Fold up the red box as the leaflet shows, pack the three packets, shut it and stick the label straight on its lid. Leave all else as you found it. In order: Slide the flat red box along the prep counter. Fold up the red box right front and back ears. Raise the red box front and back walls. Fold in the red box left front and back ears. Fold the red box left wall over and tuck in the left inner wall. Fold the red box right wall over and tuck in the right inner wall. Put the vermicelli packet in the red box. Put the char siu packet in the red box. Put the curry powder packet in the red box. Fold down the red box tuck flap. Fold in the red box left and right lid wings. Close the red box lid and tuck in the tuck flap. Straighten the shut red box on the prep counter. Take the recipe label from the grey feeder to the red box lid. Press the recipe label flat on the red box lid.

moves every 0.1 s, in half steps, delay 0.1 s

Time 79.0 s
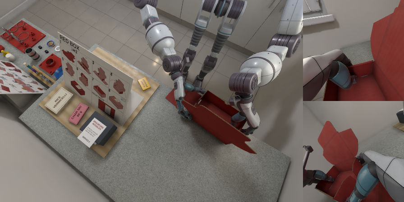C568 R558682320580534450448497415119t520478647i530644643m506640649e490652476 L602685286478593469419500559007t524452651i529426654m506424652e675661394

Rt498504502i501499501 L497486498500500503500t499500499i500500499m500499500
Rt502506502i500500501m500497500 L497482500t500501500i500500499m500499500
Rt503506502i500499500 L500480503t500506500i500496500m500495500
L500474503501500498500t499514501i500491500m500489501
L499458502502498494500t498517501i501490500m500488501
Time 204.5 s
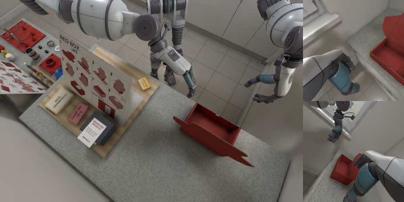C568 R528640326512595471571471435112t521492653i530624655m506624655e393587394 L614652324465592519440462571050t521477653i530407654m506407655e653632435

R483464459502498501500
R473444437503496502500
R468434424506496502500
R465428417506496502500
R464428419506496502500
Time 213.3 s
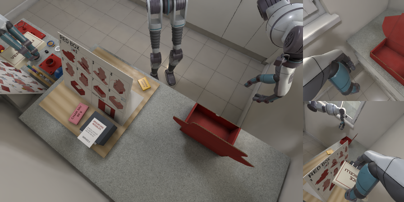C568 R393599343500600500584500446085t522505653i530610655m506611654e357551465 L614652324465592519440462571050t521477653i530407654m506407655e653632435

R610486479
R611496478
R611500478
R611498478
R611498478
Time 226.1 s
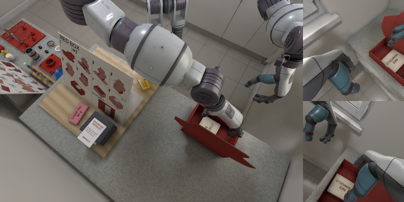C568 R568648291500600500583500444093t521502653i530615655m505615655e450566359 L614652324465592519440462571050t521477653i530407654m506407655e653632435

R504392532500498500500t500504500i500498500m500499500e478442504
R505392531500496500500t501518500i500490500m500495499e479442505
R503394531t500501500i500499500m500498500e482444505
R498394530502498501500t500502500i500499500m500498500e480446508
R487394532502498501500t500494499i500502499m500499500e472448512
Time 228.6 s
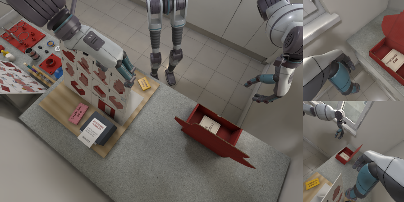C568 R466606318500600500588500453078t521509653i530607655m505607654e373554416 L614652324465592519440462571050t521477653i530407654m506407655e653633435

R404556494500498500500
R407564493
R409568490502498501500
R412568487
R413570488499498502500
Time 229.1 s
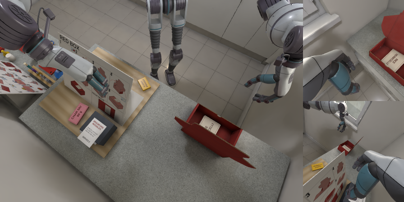C568 R442623316501600501589500455078t521509653i530607655m505607654e368559424 L614652324465592519440462571050t521477653i530407654m506407655e653632435

R412568489499498502500
R412568489
R412568489500498500500
R414570491e502506497
R415572489499498502500
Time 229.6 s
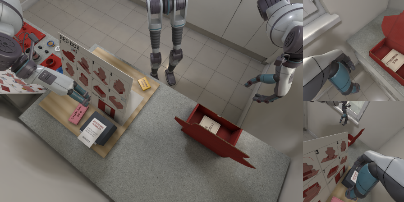C568 R418641313501600500590499456078t521509653i530607655m505607654e367562427 L614652324465592519440462571050t521477653i530407654m506407655e653632435

R420574488499498502500
R436592494
R453594494500498503500
R476584496
R494568498
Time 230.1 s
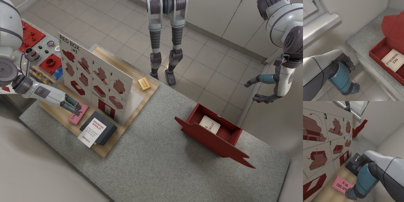C568 R404663311500600500591500458078t521509653i530607655m505607654e370567421 L614652324465592519440462571050t521477653i530407654m506407655e653632435

R502536501
R502510501
hold
hold
R501526498e505500489
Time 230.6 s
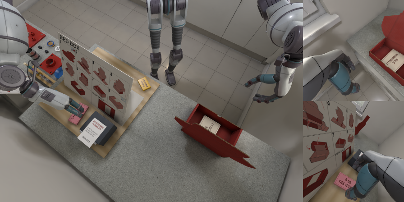C568 R403667311500600500591500458078t521509653i530607655m505607654e371569420 L614652324465592519440462571050t521477653i530407654m506407655e653632435

R501548496500502500500
R500558497
R500550497
R500546500
R499546502
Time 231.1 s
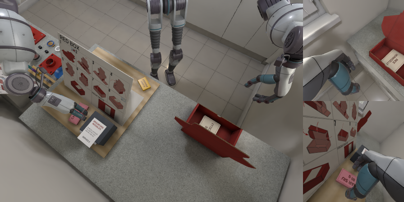C568 R404680311500600500590500457078t521509653i530607655m505607654e373573416 L614652324465592519440462571050t521477653i530407654m506407655e653632435

R500540500
R501530498
R499520502i500501500
hold
hold
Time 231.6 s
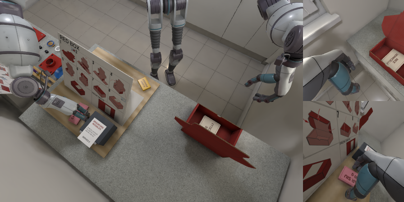C568 R404684311500600500590500457078t521508653i530606655m505607654e375575414 L614652324464592519440462571050t521477653i530407654m506407655e653632435

Rt500502500i500502500m501501501
R499520502500500500500
R499512502
R499504502t500503500i500499500m500499501
R499502502t500506500i500495500m500495500
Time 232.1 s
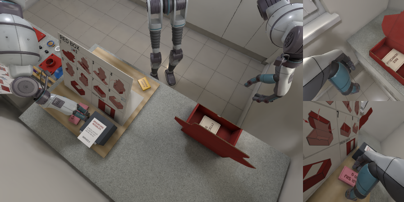C568 R404684311500600500590500457078t521508653i530607655m506607654e374575415 L614653324464591519440462571050t521477653i530407654m506407655e653632435

R500502500t500509500i500491500m500491500
Rt500512500i500489500m500488500
Rt500512500i500488500m500488500
Rt500511500i500495500m500495500
Ri500495500m500495500
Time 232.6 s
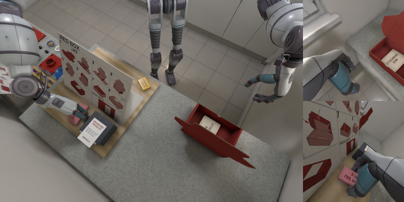C568 R404684311500600500590500457054t521519653i530593655m506594654e374575415 L614652324465592519440462571050t521477653i530407654m506407655e653632435

Rt501500500i500499500m500499500
Rt501504499i500495499m500498499
Rt501508499i500493499m500497499
R499500502t501509499
R499478502t501511499i500493499m500496499
R500454500i500493499e490476510
R498438499m500496499
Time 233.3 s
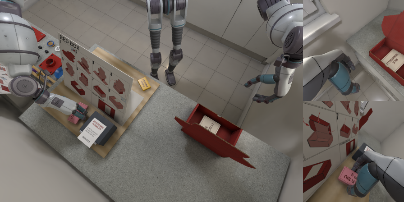C568 R403680311500600500590500457052t521520653i530592654m506592654e373573417 L614652324465592519440462571050t521477653i530407654m506407655e653632435

R500442500t500511499
R499466502
hold
hold
hold
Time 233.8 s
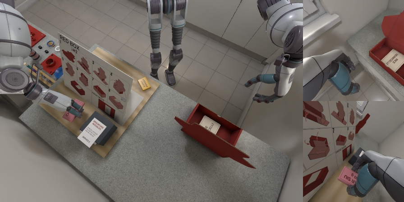C568 R404672311500600500590500457051t521520653i530592654m506592654e372570419 L614652324465592519440462571050t521477653i530407654m506407655e653632435

R509474504
R519446511
R529418518500502500500
R534406521
R537396521
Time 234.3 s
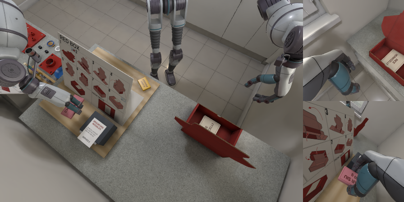C568 R409657314500600500590500456051t521520653i530592654m506592654e368565426 L614652324465592519440462571050t521477653i530407654m506407655e653632435

R538398519501502498500
R539398518
R538398519502502501500
R538396519502502501500
R538396519501502498500
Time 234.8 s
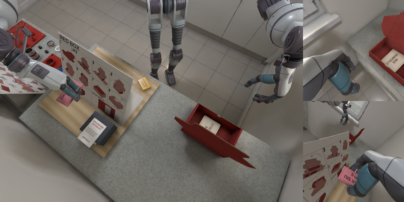C568 R419630319499600500589501455051t521520653i530592654m506592654e364560434 L614652324465592519440462571050t521477653i530407654m506407655e653632435

R542400520501502498500
R546402518
R557410516501502498500e501482496
R571418511501502498500
R590428504
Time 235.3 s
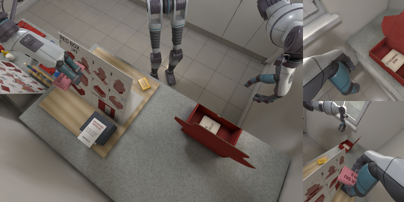C568 R432606323500600500588500453051t521520653i530592654m506592654e364557435 L614652324465592519440462571050t521477653i530407654m506407655e653632435

R602440501500502500500
R607470494
R608482488500502500500
R610494487500504500500
R610498487e533484440
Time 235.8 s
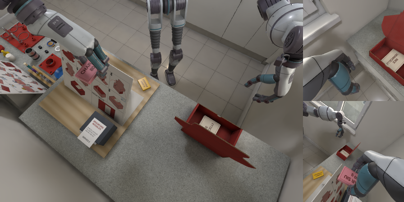C568 R460597321499600500587501451051t521520653i530592654m506592654e370554421 L614652324465592519440462571050t521477653i530407654m506407655e653632435

R610500487
R611496488498502499500
R611502488
R611502485e550486432
R611500485500502497500e554482433
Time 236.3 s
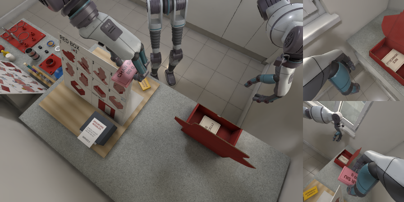C568 R489597318499600500586501449051t521520653i530592654m506592654e382550403 L614652324465592519440462571050t521477653i530407654m506407655e653632435

R610498487e559482434
R610500487498502499500e562486433
R610500487e566486434
R610500487500502500500e572486436
R611500485498502499500e575486438
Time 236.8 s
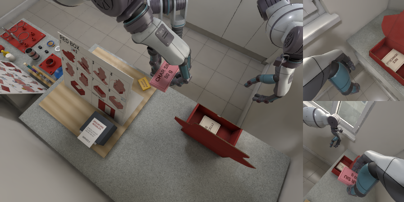C568 R518597314499600501585501448051t521520653i530592654m506592654e399546385 L614652324465592519440462571050t521477653i530407654m506407655e653632435

R609506484498502499500e579490440
R608522483500502500500e582498443
R602532476498504499500e583504448
R596546472e579510453
R581568469e573524459
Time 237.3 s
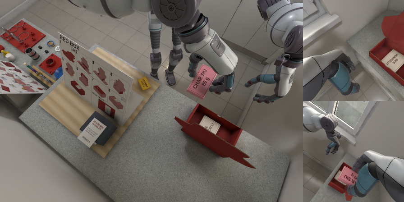C568 R546603308500600501584501446051t521520653i530592654m506592654e421545371 L614652324465592519440462571050t521477653i530407654m506407655e653632435

R569580465498502499500e568534462
R555584463e560538471
R547594465498502499500e556544476
R540600464498504499500e554550479
R538600463e553552481
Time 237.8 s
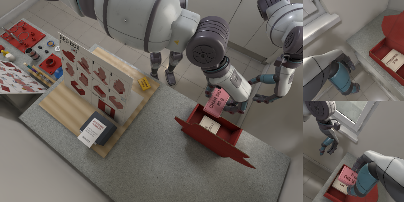C568 R561625299500600501583501444051t521520653i530592654m506592654e438555363 L614652324465592519440462571050t521477653i530407654m506407655e653632435

R538602463e554554482
R538602463500502500500e558556484
R534602465e557556489
R528600471498502499500e551556494
R514592483e533550499
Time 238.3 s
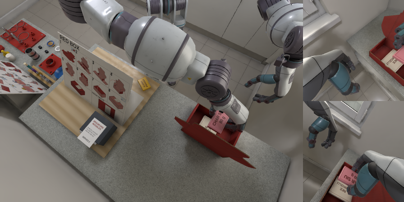C568 R571652290500600501582501443051t521520653i530592654m506592654e453570359 L614652324465592519440462571050t521477653i530407654m506407655e653632435

R503574492
R495542497
R496516502
hold
hold
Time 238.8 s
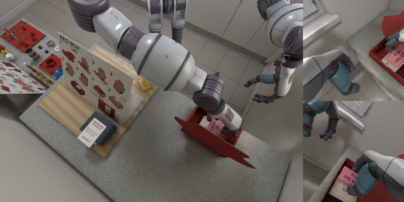C568 R571661289500600500582500443051t521520653i530592654m506592654e455575359 L614652324465592519440462571050t521477653i530407654m506407655e653632435

hold
hold
R487516494
R477534491
R480548493
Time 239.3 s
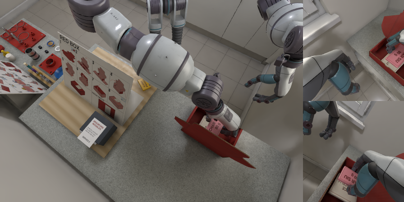C568 R569665289500600500582500443051t521520653i530592654m506592654e454577360 L614652324465592519440462571050t521477653i530407654m506407655e653632435

R491550496
R498550496e512522501
R500552497
R501540498
R500528500
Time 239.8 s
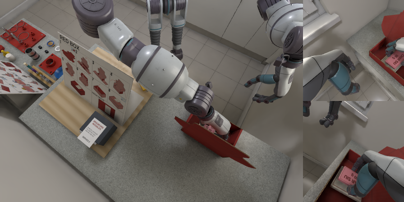C568 R568678288500600501582500443051t521520653i530592654m506592654e457584360 L614652324465592519440462571050t521477653i530407654m506407655e653632435

R499520502
R499518502t500508499i500495499m500497500
Rt500503500i500498500m500499500
Rt500499500i500501500m500501500
R500500500
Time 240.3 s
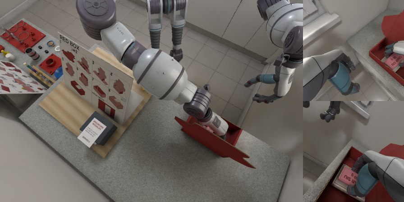C568 R568681288500600500582500443054t521518653i530593655m506593654e457586361 L614652324465592519440462571050t521477653i530407654m506407655e653632435

Rt500499500i500501500m500501500
Ri500501500m500501500
Rt500497500i500503500m500503500
Rt500494500i500508500m500507500
Rt500492500i500511500m500510500
Rt501495500m500508500
hold
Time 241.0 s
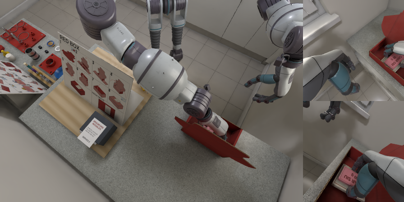C568 R568681288500600500582500443070t521512653i530603655m505602654e457586361 L614652324465592519440462571050t521477653i530407654m506407655e653632435

hold
hold
hold
R500472500
R500442500
R493410503499502502500e475444494
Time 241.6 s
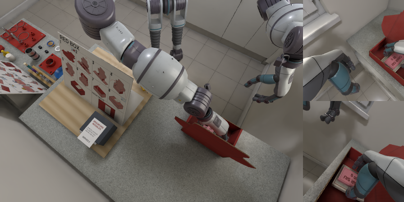C568 R568675287500600500582500443074t522511653i530605655m505605654e455583360 L614652324465592519440462571050t521477653i530407654m506407655e653632435

R484406516m500501500e462436498
R461418534500506500500t500496500i500504500m500505500e435442506
R436444553501512498500t500492500i500508500m500508500e410456517
R417472566503514500500t500490500i500510500m500510500
R413486571502516501500t500492500
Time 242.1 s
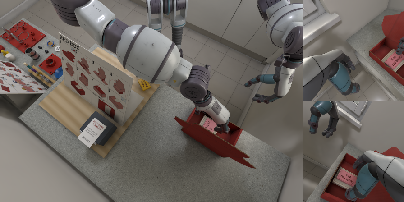C568 R556658298500600499577499437088t522504653i530613655m505613654e437571363 L614652324464591519440462571050t521477653i530407654m506407655e653632435

R412494573502516501500i500504500
R414494574502516501500e403492544
R412494573502514501500e407492549
R412494573502514501500e409496553
R412496573503516500500e413498558
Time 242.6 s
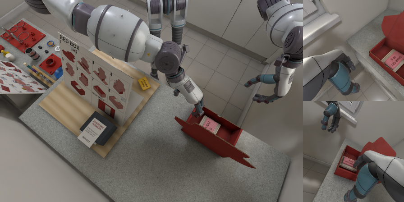C568 R533655316500600499568499426097t522499653i530617655m505616654e411569376 L614652324464592519440462571050t521477653i530407654m506407655e653632435

R412496573503516500500
R412494573502516501500
R414496574502514501500
R414498574502514501500
R413494571502516501500e426490577
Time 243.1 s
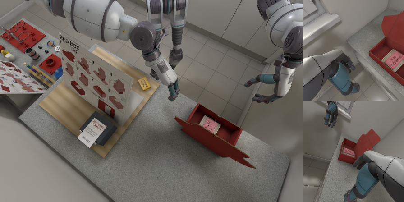C568 R511654336501600499557499418097t522499653i530617655m505616654e389570394 L614652324464592519440462571050t521477653i530407654m506407655e653632435

R412496573503516502500e428484581
R415502572502514501500
R425526562502512501500
R439554548502510501500
R466568527502506501500
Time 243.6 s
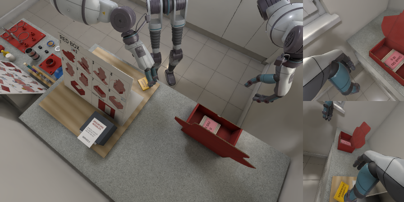C568 R490658353500600499546499411097t522499653i530617655m505616654e374569414 L614652324465592519440462571050t521477653i530407654m506407655e653632435

R489566509
R501542498
hold
hold
hold
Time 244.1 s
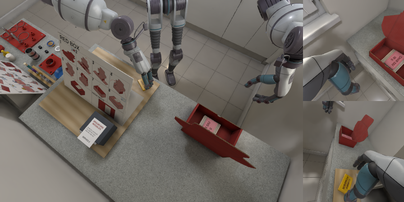C568 R489667353500600500545500411097t522499653i530617655m505616654e374572414 L614652324465592519440462571050t521477653i530407654m506407655e653632435

hold
hold
R500526497
R498550499500498500500e508512489
R499558502
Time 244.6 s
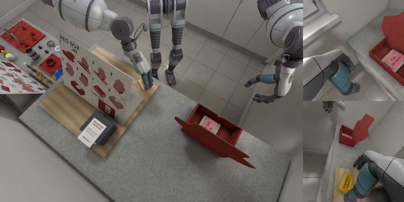C568 R489672354500600500546500411097t522499653i530617655m505616654e375574413 L614652324465592519440462571050t521477653i530407654m506407655e653632435

R500548500500498500500
R500546500
R500544500
R500538500
R501530498
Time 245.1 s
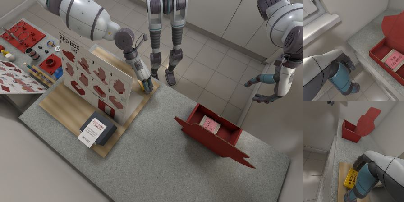C568 R489684354500600500547500411097t522499653i530617655m505616654e378579411 L614652324465592519440462571050t521477653i530407654m506407655e653632435

R500518500
R498518503m501503501
Rm501503501
Rm501503501
R499516502m501504502
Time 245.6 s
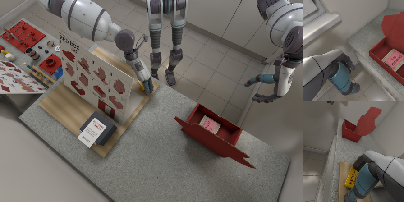C568 R489684353500600500546500411096t521499653i530617655m505615653e378579410 L614652324465592519440462571050t521477653i530407654m506407655e653632435

R499510502
R499504502t500502500i500499500m501499502
R499502502t500505500i500495500m501494501
Rt500508500i500492500m500490500
Rt500510500i500490500m500488500
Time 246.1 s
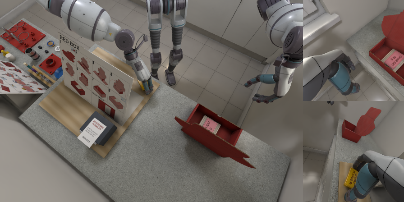C568 R489684353500600499546499411088t521503653i530612655m506612655e378579411 L614652324465592519440462571050t521477653i530407654m506407655e653632435

Rt500512500i500489500m500489500
Rt500511500i500495500m500495500
Rt500504500i500495500m500495500
Rt500501500i500499500m500499500
Rt500504500i500496500m500497500
Rt501509500i500494500m500497500
R497500500t501510500i500493500
